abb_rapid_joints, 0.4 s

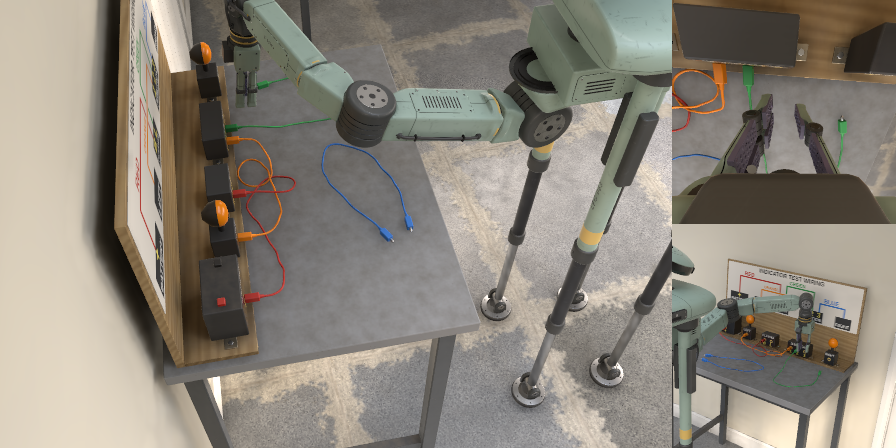R joints -11 103 82 74 87 98 112, 792 -267 927, 14 1 -99, 7 -100 0, 28. Torso joints 588. Base. Camera 763 974 1963, -8 -62 -78, -98 17 -3
MoveAbsJ [-11.3,103.4,82.1,74.0,86.8,98.0,112.4], vmax, fine, tool0;
g_MoveTo 27.9;
Set_torso [587.9];
Set_base [0.0,0.0,0.0];

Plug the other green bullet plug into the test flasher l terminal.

MoveAbsJ [2.0,103.3,85.1,69.6,86.8,98.1,96.7], vmax, fine, tool0;
